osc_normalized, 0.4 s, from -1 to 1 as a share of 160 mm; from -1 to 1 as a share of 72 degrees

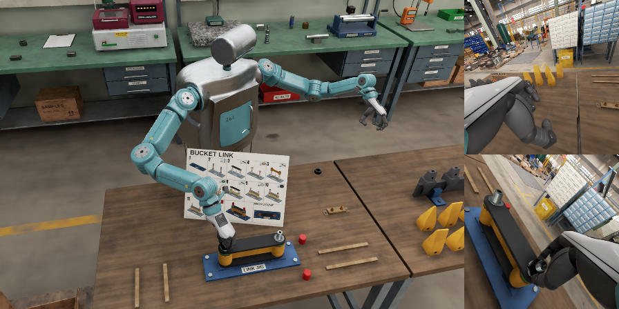R 565 -445 132, 0 0 -100, 99 -14 0, 14, tips 10 26 124, 17 64 125, 6 45 63. L 602 404 261, 8 -45 -89, -99 -14 -2, 28, tips 16 -17 107, 16 -77 107, 7 -43 74. Base. Camera 1116 -940 1118, -57 54 -62, 67 74 2

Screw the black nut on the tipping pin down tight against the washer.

[0.000, 0.000, 0.000, 0.001, 0.004, -0.050, 1.00, 0.011, 0.001, 0.000, 0.000, 0.000, 0.000, 0.000, 0.000, 0.000, 0.000, 0.000, 0.000, 0.000, 0.000, 0.000, 0.41, 0.000, 0.000, 0.000, 0.000, 0.000, 0.000, 0.000, 0.000, 0.000, 0.000, 0.000, 0.000]
